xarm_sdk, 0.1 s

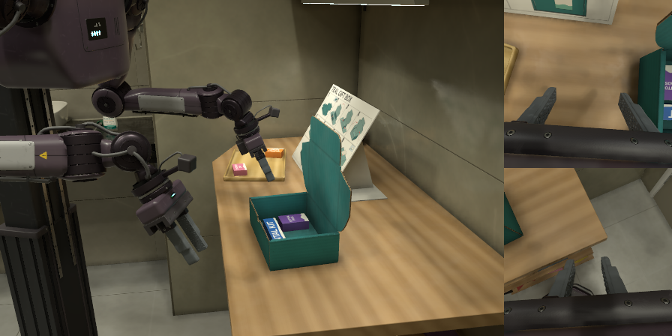R 372 -203 138, 51 -1 -86, 0 -100 1, 36. L 399 316 100, 35 14 -93, 36 -93 0, 88. Base. Camera 641 -886 556, -22 91 -34, 98 22 -3
right.set_servo_cartesian([371.8, -203.3, 138.2, 179.1, -30.8, 0.3])
right.set_gripper_position(279)
left.set_servo_cartesian([399.4, 316.4, 99.6, 179.9, -22.2, 21.4])
left.set_gripper_position(679)
base.move(0.0, 0.0, 0.0)

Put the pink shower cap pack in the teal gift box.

right.set_servo_cartesian([371.9, -203.5, 138.2, 179.1, -30.8, 0.3])
left.set_servo_cartesian([371.1, 360.8, 100.1, 180.2, -22.7, 21.4])
